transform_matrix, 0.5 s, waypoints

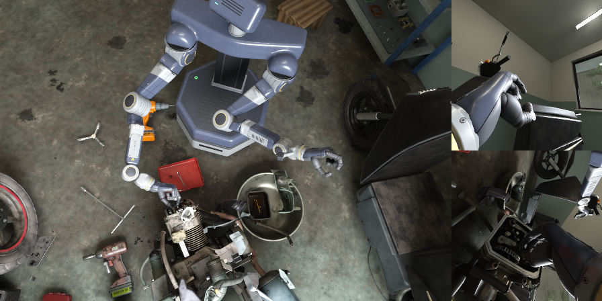R 659 -76 344, 70 58 -42, -65 76 -4, 0, tips 13 40 123, 26 57 126, 6 50 123, -10 43 56, -22 42 51. L 453 483 677, 66 75 4, 41 -31 -86, 12, tips 18 -28 106, 17 -66 108, 6 -43 74, -10 -40 66, -22 -39 60. Base. Camera 881 62 1641, -38 1 -92, -24 97 11
right matrix: -0.295 -0.651 0.699 0.659 -0.307 0.757 0.576 -0.076 -0.905 -0.045 -0.423 0.344; gripper: 0.000; thumb: 0.013 0.040 0.123; index: 0.026 0.057 0.126; middle: 0.006 0.050 0.123; ring: -0.010 0.043 0.056; little: -0.022 0.042 0.051
left matrix: 0.633 0.406 0.659 0.453 -0.580 -0.315 0.751 0.483 0.512 -0.858 0.036 0.677; gripper: 0.012; thumb: 0.018 -0.028 0.106; index: 0.017 -0.066 0.108; middle: 0.006 -0.043 0.074; ring: -0.010 -0.040 0.066; little: -0.022 -0.039 0.060
base: 0.000 0.000 0.000

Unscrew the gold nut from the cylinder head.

right matrix: 0.386 -0.602 0.699 0.660 -0.809 0.143 0.570 -0.076 -0.443 -0.785 -0.432 0.342; thumb: 0.016 0.045 0.122; index: 0.023 0.050 0.124; middle: 0.006 0.052 0.124; ring: -0.010 0.042 0.058; little: -0.021 0.041 0.053
left matrix: 0.633 0.405 0.659 0.453 -0.581 -0.315 0.751 0.484 0.512 -0.858 0.036 0.677; gripper: 0.013; thumb: 0.018 -0.027 0.106; index: 0.017 -0.067 0.108; middle: 0.006 -0.044 0.073
